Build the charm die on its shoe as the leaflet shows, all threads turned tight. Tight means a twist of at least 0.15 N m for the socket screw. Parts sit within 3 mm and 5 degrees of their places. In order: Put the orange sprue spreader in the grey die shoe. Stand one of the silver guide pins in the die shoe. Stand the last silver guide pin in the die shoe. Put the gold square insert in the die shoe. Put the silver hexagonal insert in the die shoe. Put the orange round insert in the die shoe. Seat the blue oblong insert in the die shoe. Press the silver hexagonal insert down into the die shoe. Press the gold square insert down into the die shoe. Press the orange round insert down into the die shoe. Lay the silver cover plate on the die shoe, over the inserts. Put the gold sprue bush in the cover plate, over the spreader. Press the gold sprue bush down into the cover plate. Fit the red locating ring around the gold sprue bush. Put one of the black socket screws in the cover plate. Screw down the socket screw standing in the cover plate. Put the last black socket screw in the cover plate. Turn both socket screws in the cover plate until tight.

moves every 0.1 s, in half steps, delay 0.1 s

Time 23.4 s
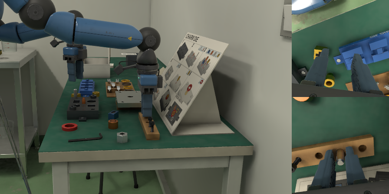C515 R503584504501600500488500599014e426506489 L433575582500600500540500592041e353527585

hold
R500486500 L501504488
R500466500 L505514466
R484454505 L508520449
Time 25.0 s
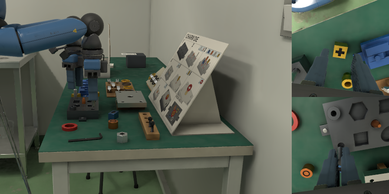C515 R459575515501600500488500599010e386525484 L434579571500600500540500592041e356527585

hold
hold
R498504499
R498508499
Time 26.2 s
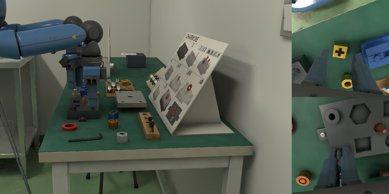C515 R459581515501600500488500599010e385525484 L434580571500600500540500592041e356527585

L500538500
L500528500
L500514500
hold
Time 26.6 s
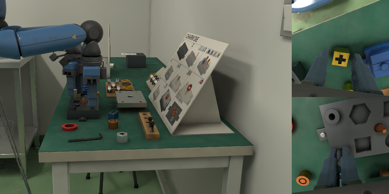C515 R459580515501600500488500599010e385525484 L434587570500600500540500592041e356527585

hold
R500502500500500500510 L500500500500500500460
R500502500500500500508
hold
hold
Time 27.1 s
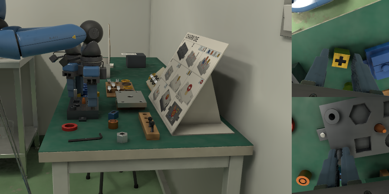C515 R459581515501600500488500599011e385525484 L434588570500600500540500592041e356527585

hold
hold
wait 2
R498496499500498500500 L500496500500498500500
R500480500500496500500 L500478500500496500500
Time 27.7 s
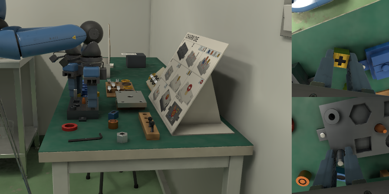C515 R459581515501600500488500599018e385525484 L435588570500600500540500592025e356527585

R501460498500492500500 L500454500500492500500
R509442484500484500500 L501430496500484500500
R519438464500480500506 L504414488500478500500
R533458439500480500500 L516422465500476500500
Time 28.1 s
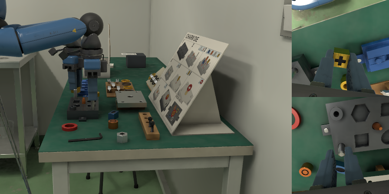C515 R460573513501600500480500598018e386525484 L435578570500600500533500594025e356527585

R541486421499480502511 L530444440500474500500
R547500413499480502500 L539470421499476502500
R550502413500480500505 L543490412499478502500
R548500416500482500500 L544498411500478500500
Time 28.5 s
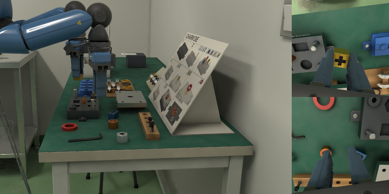C515 R469568498500600500465500594029e392524482 L440566558500600500515500599025e366526582

R546498415498482499504 L544500411498478499500
R546500415498480499500 L542500409498478499500
R544506418498480499504 L540504413498480499500
R539526427498484499500 L536526425498482499500
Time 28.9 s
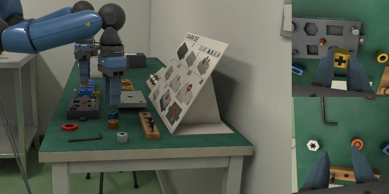C515 R478568481500600501454500589038e400522478 L449566541500600501500499600025e380523573

R533546442498486499500 L531550438498486499500
R519552467 L519554464498492499500
R507544488 L507546488
R498526499 L499528502
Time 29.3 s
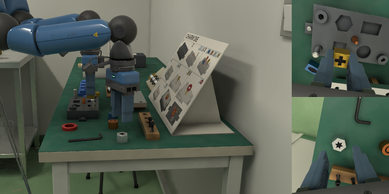C515 R487576466500600500443500582042e407519474 L456575525500600501487499599025e388520566

hold
R498498503500500500500
hold
L501500498
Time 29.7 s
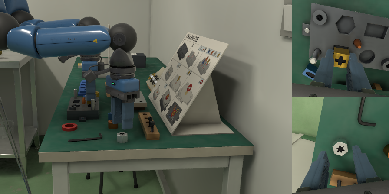C515 R486580466500600500443500582042e407519474 L456578525500600500487500599025e388520567

L501504498
R500500500 L501508498
L500508500
L499508502
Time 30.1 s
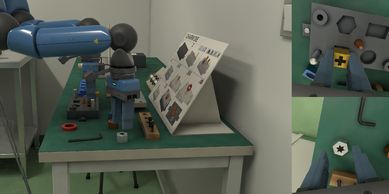C515 R487580466500600500443500582042e407519474 L457579525500600500487500599025e388520566

L499512502
L500514500
L500514500
L500514500
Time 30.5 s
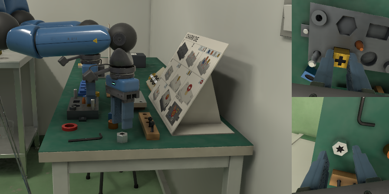C515 R486579466501600500443500582042e407519474 L456581525501600500487500599025e388519566

hold
hold
L500508500
L498502499
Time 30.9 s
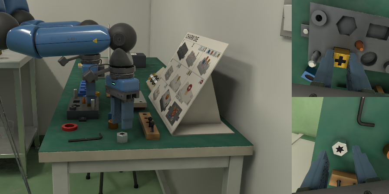C515 R486580466501600500443500582042e407519474 L456581525501600500487500599025e388519566

hold
L498504499
L498506499
L500510500
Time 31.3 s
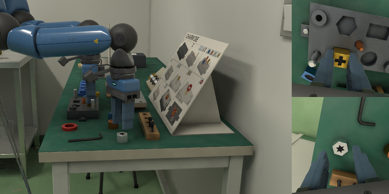C515 R487580466500600500443500582042e407519474 L456581525500600500487500599025e388520566

L500512500
L500514500
hold
hold
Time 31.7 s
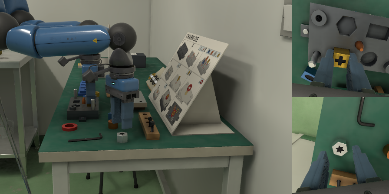C515 R486579466501600500443500582042e407519474 L456581525501600500487500599025e388520566

hold
hold
R501520498
R501538498500498500500
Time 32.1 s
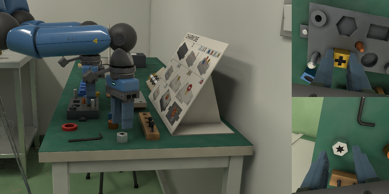C515 R486580466501600500443500582042e407519474 L456581525500600500487500599025e388520566

R503538500
R502528501
R500514500
R500504500
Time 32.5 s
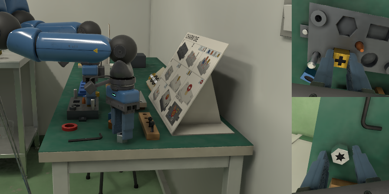C515 R486587466500600500443500582042e407519474 L456581525500600500487500599025e388520566

hold
R500502500500500500460 L500508500500500500510
R501502498500500500460 L500508500500500500507
R503500500500500500460
R503500500500500500466
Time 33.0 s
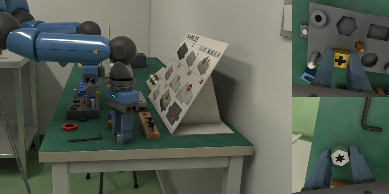C515 R486588466501600500443500582028e407519474 L456581525500600500487500599025e388520566

hold
hold
R500496500 L500496500500502500500
R500476500 L498486499498508499500
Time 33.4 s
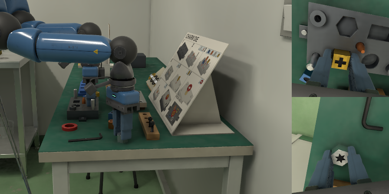C515 R487588466500600500443500582027e407519474 L457583525500600500487500599032e388520566

R499452502 L500474500498516499500
R493428510500498500500 L502466507498526496500
R480414523 L506464515498534496503
R463434547 L514474528498538496500
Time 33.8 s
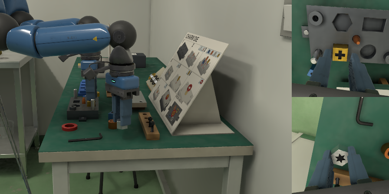C515 R486576467501600500442500581027e406519474 L457577526502600498503501600032e387520567

R447462571500498500500 L521486538498538496506
R438486583 L525496546495536496500
R437496585 L526498549495536496503
R437500585 L527498550498538496500
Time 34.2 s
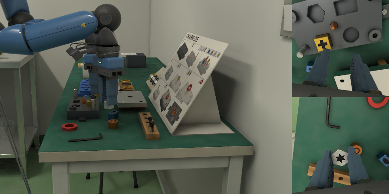C515 R474568483501600500441501581027e396523479 L462574534504600495531504595041e387521571

R438502586502498501500 L527500548498538496503
R437502585 L527500548496538495500
R437500585 L526500549496538495503
R437500585502498501500 L526500549498536496500
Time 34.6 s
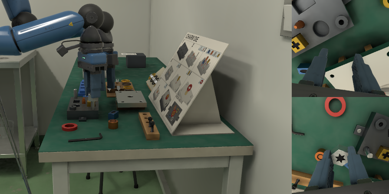C515 R460568501501600500440501580027e385526481 L468574545506599491557505582047e388521575

R437504585 L527498550499536494503
R440516580 L527498550498538493500
R449530572 L526500549496538495503
R467544545 L526500549498538496500
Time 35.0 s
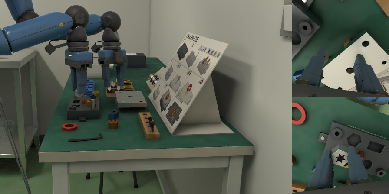C515 R447571519501600500440500580027e378527482 L474574556506599487578504562053e391520578

R486548519 L526500549498536496503
R496532505 L527500548498536496500
R500510500500498500500 L526500549498538496503
R500500500 L526498549496538495500
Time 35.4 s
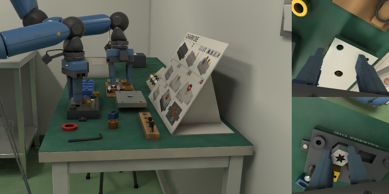C515 R444578523500600500440500580027e375527481 L479574566505598483591502541056e396518582

L523500547498536496500
L518506533498526496500
L511514518498516499500
L505512506500508500500
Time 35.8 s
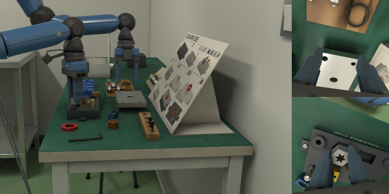C515 R444578523500600500439500579027e376527481 L484575576503598479599500516059e402515586

L502504501
hold
hold
R498502499
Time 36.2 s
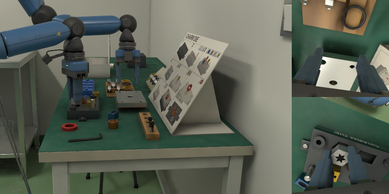C515 R444579523500600500439500579027e376527481 L485576576503598480599500513059e403515586

R497506500
R497510500
R500510500
R500512500
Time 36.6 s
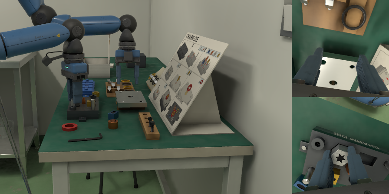C515 R443580523500600500439500579027e375527481 L485576576503598480599500513059e403515586

R500512500
R498512499
hold
hold
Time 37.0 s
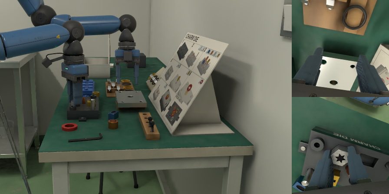C515 R443581523501600500439500579027e375527481 L484576576503598480599500513059e403515586

R498510499500500500510
R498510499500500500507
hold
hold
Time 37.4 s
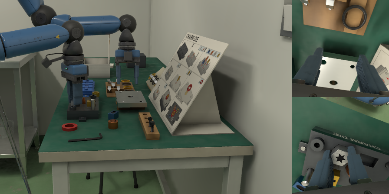C515 R443582523501600500439500579033e375527481 L484576576503598480599500513059e403515586

R500498500
R500480500500506500500
R502460497500512500500
R518446483500520500500
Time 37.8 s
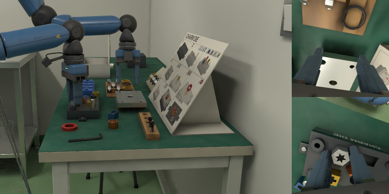C515 R443580523501600500442500581034e375527481 L485576576503598480599500513059e403515586

R537442467500526500503
R555462453500528500500
R566486442500526500506
R571498435499524502500
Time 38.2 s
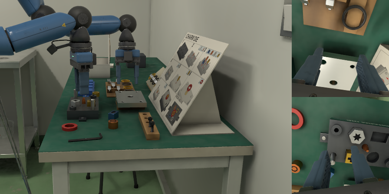C515 R452570515501600500458500591040e379526482 L485576576503598480599500513059e403515586

R571500435499524502500
R571500435500524500500
R569502437498524499504
R565516443498524499500
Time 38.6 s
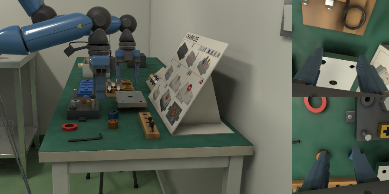C515 R468570501500600501475499597044e390525483 L485576576503598480599500513059e403515586

R553534452498520499500
R533544469500512497500
R514540488
R501524498500500500500
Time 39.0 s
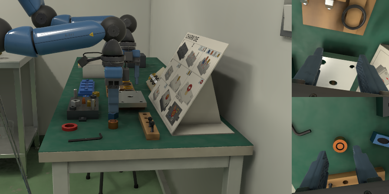C515 R478578492500600500488500599044e399522482 L485576576503598480599500513059e403515586

hold
hold
R499500502
R499504502
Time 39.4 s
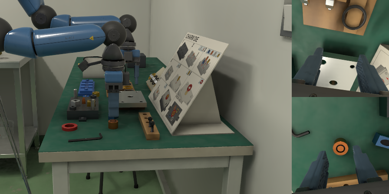C515 R478580492500600500488500599044e399522482 L485576576503598480599500513059e403515586

R498520499
R497534500
R497536500
R499528502
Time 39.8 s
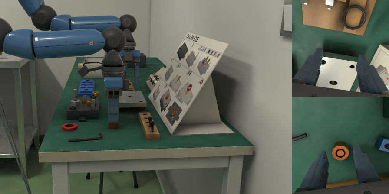C515 R478584492500600500487500599044e399522482 L485576576503598480599500513059e403515586

R500514500
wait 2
R500498500500500500460
R500500500500500500460
R500500500500500500460
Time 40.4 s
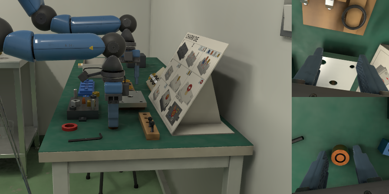C515 R478588492500600500487500599044e399522482 L485576576503598480599500513059e403515586

R500500500500500500460
hold
hold
R500494500
R500474500
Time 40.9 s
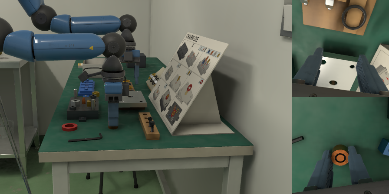C515 R478588492500600500487500599029e399522482 L485576576503598480599500513059e403515586

R498448503
R492424514
R483414530
R470436557
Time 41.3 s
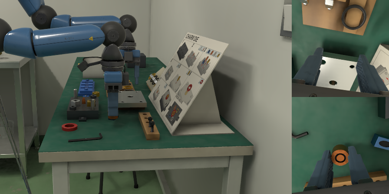C515 R477577493500600500487500599029e398522482 L485576576503598480599500513059e403515586

R458466583
R453488597
R450498600
R450500600
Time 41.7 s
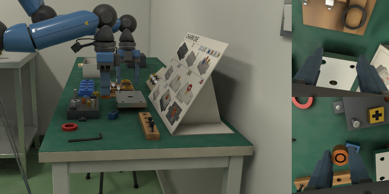C515 R469568510500600500487500599029e394523486 L485576576503598480599500513059e403515586

R452502599
R454514593
R457528585
R471542556
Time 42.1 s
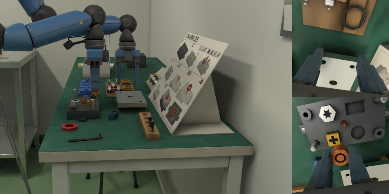C515 R460569528500600500487500599029e391524490 L485576576503598480599500513059e403515586

R489548524
R498532506
R500510500
hold
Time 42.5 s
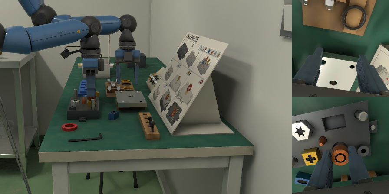C515 R454578539500600500487500599029e390524492 L485576576503598480599500513059e403515586

hold
R500502500
R500508500
R500510500
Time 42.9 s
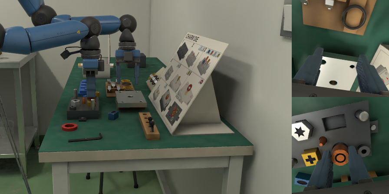C515 R454579538500600500487500599029e390524492 L485576576503598480599500513059e403515586

R500510500
R500512500
R500512500
R498510499
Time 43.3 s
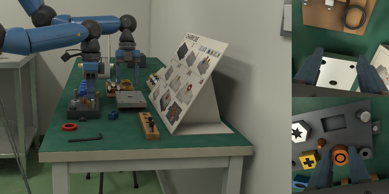C515 R455581538500600500487500599029e390524492 L485576576503598480599500513059e403515586

hold
hold
R498510499500500500510
R498510499500500500507
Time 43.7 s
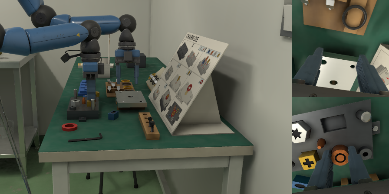C515 R455581538500600500487500599029e390524492 L484576576503598480599500513059e403515586

hold
R500504500
R500496500500498500500
R500488500500492500500
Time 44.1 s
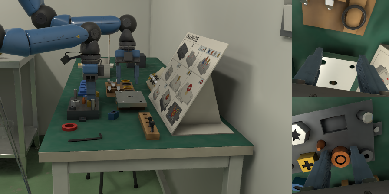C515 R455583538500600500487500599036e389524492 L485576576503598480599500513059e403515586

R498478499500482500500
R502470497500472500500
R507468490500466500500
R516476482500464500500
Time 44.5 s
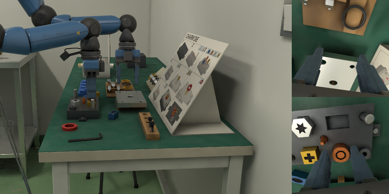C515 R455578538500600500475500597036e389524492 L485576576503598480599500513059e403515586

R524488475500464500500
R528494469500462500500
R531498465498462499500
R531500465498462499500
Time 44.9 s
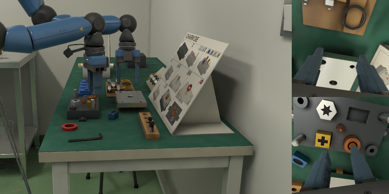C515 R459575533500600501449499586036e391523491 L485576576503598480599500513059e403515586

R529500464500462500500
R529500464500464500500
R531500465498464499500
R532498464498462499500
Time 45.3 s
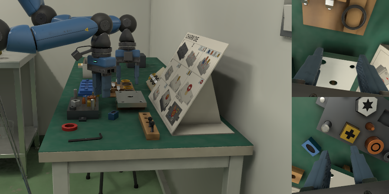C515 R465575526500600501429500570036e394523490 L485576576503598480599500513059e403515586

R532498464500462500500
R529502467500464500500
R524506471498466499500
R518518479498476499500
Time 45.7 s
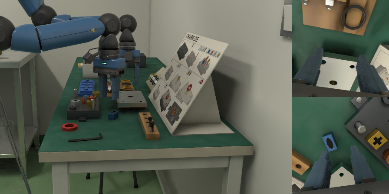C515 R473575518500600501412500547036e399522489 L485576576503598480599500513059e403515586

R511528486500486500500
R505520494
R501506498
hold
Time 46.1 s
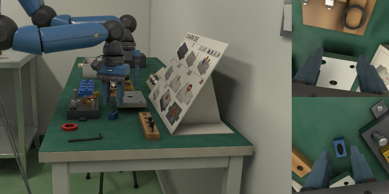C515 R476580514500600500405500532036e400521488 L485576576503598480599500513059e403515586

hold
R500518500
R500536500
R500536500500498500500
